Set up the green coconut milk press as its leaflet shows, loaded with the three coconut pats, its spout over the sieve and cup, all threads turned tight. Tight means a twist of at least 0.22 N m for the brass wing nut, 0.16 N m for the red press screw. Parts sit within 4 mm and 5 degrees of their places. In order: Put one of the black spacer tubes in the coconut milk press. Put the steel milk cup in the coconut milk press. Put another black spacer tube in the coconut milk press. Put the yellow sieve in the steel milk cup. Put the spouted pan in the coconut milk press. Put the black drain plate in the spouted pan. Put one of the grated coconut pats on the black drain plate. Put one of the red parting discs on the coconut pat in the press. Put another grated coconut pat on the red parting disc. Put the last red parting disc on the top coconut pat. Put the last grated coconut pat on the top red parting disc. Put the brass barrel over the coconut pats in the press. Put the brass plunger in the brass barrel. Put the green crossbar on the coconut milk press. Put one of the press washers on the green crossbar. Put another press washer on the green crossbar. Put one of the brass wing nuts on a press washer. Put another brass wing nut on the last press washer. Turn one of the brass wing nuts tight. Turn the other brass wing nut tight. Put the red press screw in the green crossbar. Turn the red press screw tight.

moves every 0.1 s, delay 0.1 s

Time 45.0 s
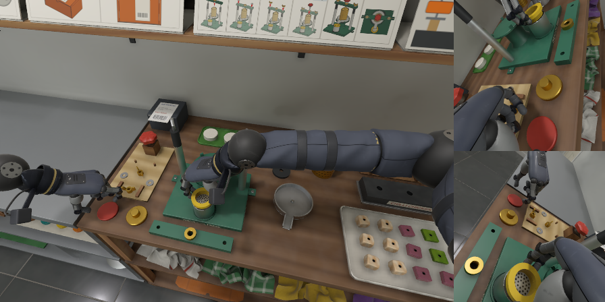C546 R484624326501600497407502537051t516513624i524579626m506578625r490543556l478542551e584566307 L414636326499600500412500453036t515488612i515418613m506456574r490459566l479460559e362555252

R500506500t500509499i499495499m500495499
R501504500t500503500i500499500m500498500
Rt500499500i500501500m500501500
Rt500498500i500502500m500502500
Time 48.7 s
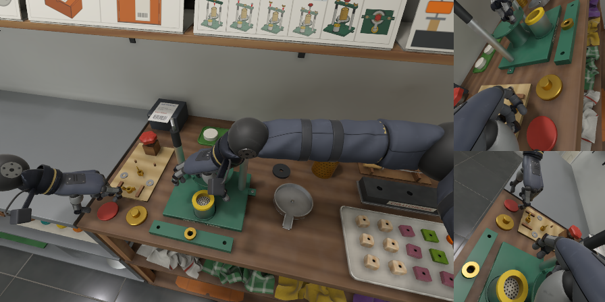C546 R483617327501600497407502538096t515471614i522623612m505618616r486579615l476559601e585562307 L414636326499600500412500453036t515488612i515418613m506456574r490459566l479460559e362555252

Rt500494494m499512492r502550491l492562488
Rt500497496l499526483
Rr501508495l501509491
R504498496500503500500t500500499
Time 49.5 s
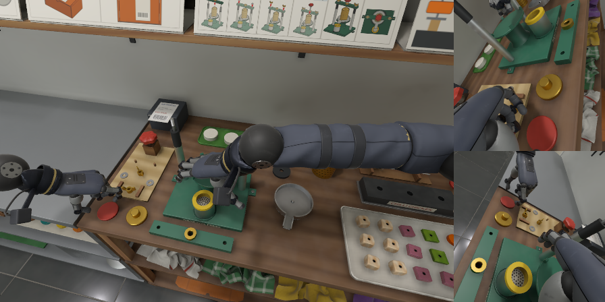C546 R493613319500600497415502552096t515466607i521628608m504629609r488629606l470624585e594560303 L414636326500600500412500453036t515488612i515418613m506456574r490459566l479460559e362555252

R544495478500514500500t500505504i500497502m500499501
R547501484500514500500t500499500i500498502m500498502r500498502l501498503
R549506490500514499500t500502502i500496503m500496504r500498502
R549510497500515499500t500502502i500497503m500496504r500496503l501497503e537502465
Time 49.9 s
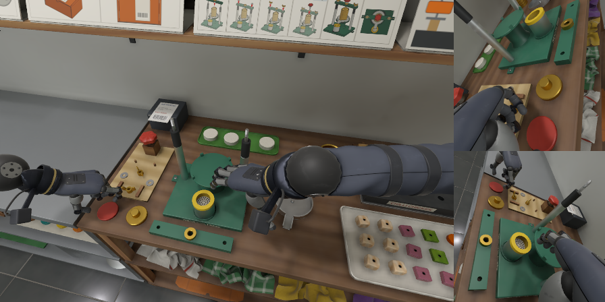C546 R513613312499600498428501569096t515468610i521626610m504627611r488626609l471621589e612560291 L414636326500600500412500453036t515488612i515418613m506456574r490459566l479460559e362555252

R548514506500516499500t500503503i500498502m500498502e532503465
R545516514500517500500t500505503i500497501m500499500r500497503l500499501e526504467
R541517521500517500500t500499500i500497502m500497502r500498502e518506473
R536517526500517499500t500502501i500496503m500495504r500497502l500500501
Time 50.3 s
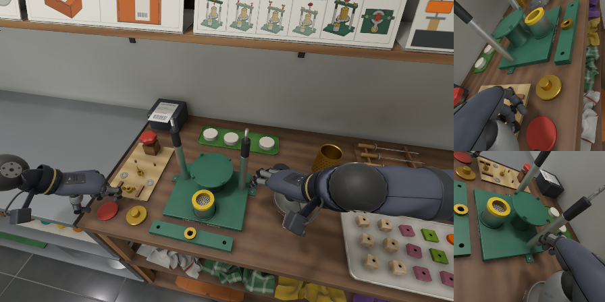C546 R532619317499600499447501585096t515472614i521622613m504624613r488622612l472617593e624562276 L414636326500600500412500453036t515488612i515418613m506456574r490459566l479460559e362555252

R532518529501518499500i500498503
R527519529501518499500t500503502i500497503m500496503r500497502l500498501
R523519528501517499500l500499501
R517519523501516499500i500497502m500498502
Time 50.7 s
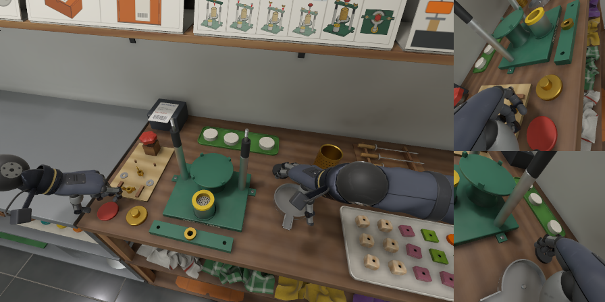C546 R544628329500600499471501596096t515474615i521618617m504619618r488619614l472615594e625566273 L414636326499600500412500453036t515488612i515418613m506456574r490459566l479460559e362555252

R511518515501515500500t500502501r500499501
R505513508500511500500t500503501i500496502m500498501
R502506503t500508503i500495502m500497501
Rt500500501i501501500m500500499
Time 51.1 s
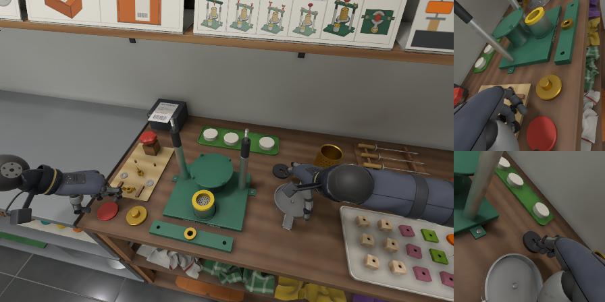C546 R548633334500600499487501599096t515478617i521614619m504616619r488618615l472615594e623570275 L414636326499600500412500453036t515488612i515418613m506456574r490459566l479460559e362555252

Rm500501500
hold
R500505499
R500513499501501500500
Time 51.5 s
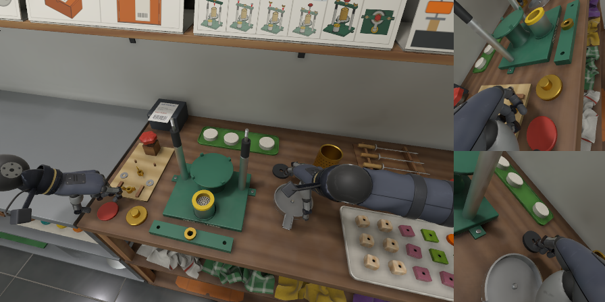C546 R548634334500600500487500599096t515477617i521617618m504617619r488618615l472615594e623570275 L414636326499600500412500453036t515488612i515418613m506456574r490459566l479460559e362555252

R500518499t500506503i500492504m500494503r500494504l500496504
R500517500
R500512500i500493504m500495503r500494503l500495504
R500505500i500496503m500496503r500494503l500496503
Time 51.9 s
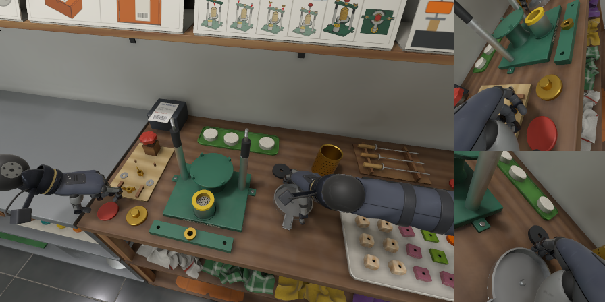C546 R547641334500600500488500599096t515482620i521610622m504612622r488612619l472611598e622574275 L414636326499600500412500453036t515488612i515418613m506456574r490459566l479460559e362555252

Ri500496503m500496503r500494503l500496503
Rt500505503i500499500m500495503l500495503
Rm500494501r500495501l500494504
R500501499t500501500m500494500r500495500
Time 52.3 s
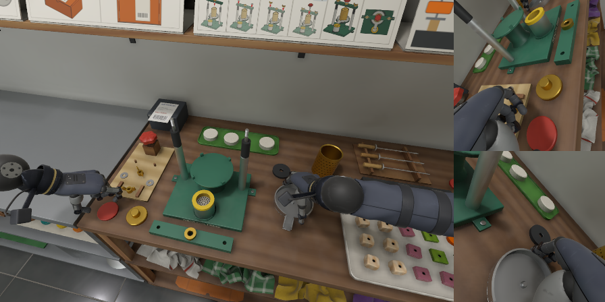C546 R547641334500600501488499599096t515482621i521608623m504606625r488606622l472604602e622574275 L414636326499600500412500453036t515488612i515418613m506456574r490459566l479460559e362555252

Rm500495500l500498501
Rt500509503i500495502m500499500r500497500l500497502
Rt500523506i499490503m500497501
Rt501535507i499484504m500493501
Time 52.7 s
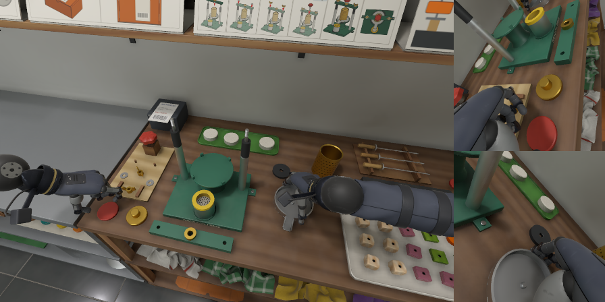C546 R547641334500600501488499599096t515483621i521607624m504604625r488601622l472600605e622574275 L414636326499600500412500453036t515488612i515418613m506456574r490459566l479460559e362555252

Rt501539506i499482504m500491501
Rt501537505m500489501
hold
R500496501
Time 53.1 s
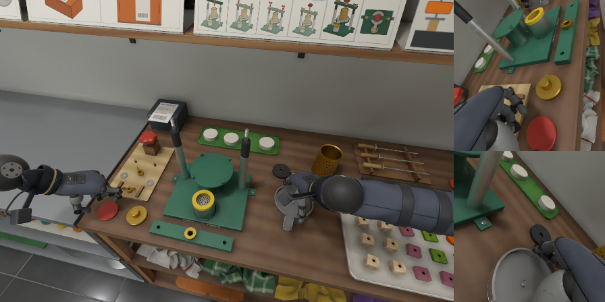C546 R547641333500600499488500599096t514485622i521606624m504604625r488601622l472600605e622574275 L414636326499600500412500453036t515488612i515418613m506456574r490459566l479460559e362555252

R498485499501499500500
R490474494501498500500t501535505i499481505r500496501
R478468484501497500500
R467469477500497500500e488491519
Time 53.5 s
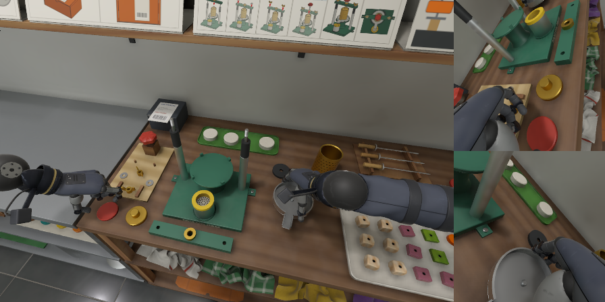C546 R543632330500600500485500599096t515486622i521608623m504605625r488600622l472600605e622571277 L414636326499600500412499453036t515488612i515418613m506456574r490459566l479460559e362555252

R462473476500497500500e481493526
R459478478500497500500
R456481479500497500500
R455481483500497500500
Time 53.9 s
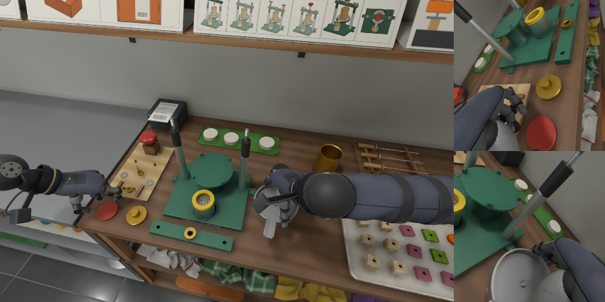C546 R525621320500600501481499598096t515486622i521607624m503604625r488600622l472600605e611569289 L414636326499600500412499453036t515488612i515418613m506456574r490459566l479460559e362555252

R453481487
R452482492499498500500
R452482499499497500500
R454484509
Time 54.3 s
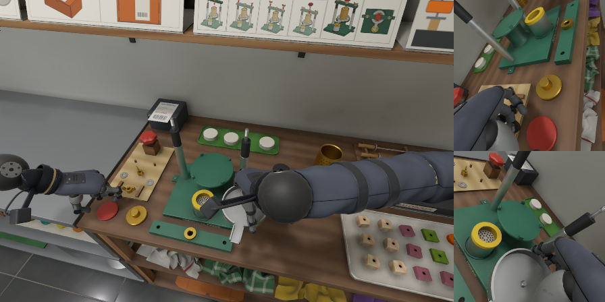C546 R505614317500600500478500597096t515485622i521607624m503604625r488600622l472600605e591568304 L414636326499600500412499453036t515488612i515418613m506456574r490459566l479460559e362555252

R457486520500498500500
R465491531500497500500
R476496542501497501500t500534505i499480505m501488501
R488501548501498501500
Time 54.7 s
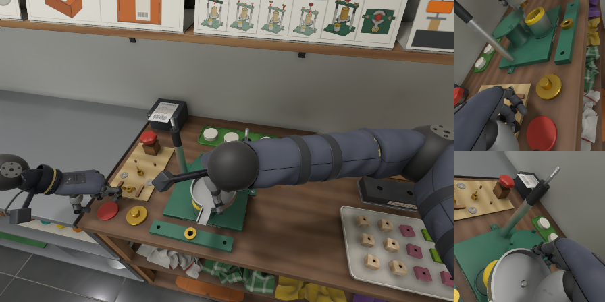C546 R489610329500600500474500597096t515485622i521607624m503604625r488600622l472600605e577565309 L414636326499600500412500453036t515488612i515418613m506456574r490459566l479460559e362555252

R496506549500498501500
R501509542500498500500
R503510531501498500500
R503508519
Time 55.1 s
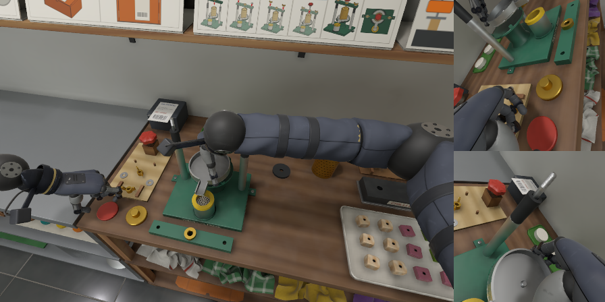C546 R488613347501600499471501596096t515485622i521607624m504604625r488600622l472600605e575565310 L414636326499600500412499453036t515488612i515418613m506456574r490459566l479460559e362555252

hold
hold
hold
hold
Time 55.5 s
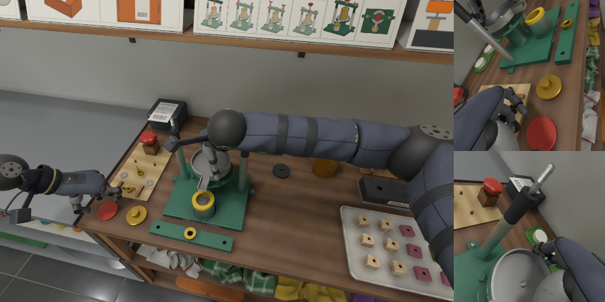C546 R488614349500600500471500596096t515485622i521607624m504604625r488600622l472600605e575565310 L414636326499600500412500453036t515488612i515418613m506456574r490459566l479460559e362555252

R501504500499499502500
R501509500499499503500e505511497
R502510499499500502500
R501508499t499525505i499485504m501491501r500498500
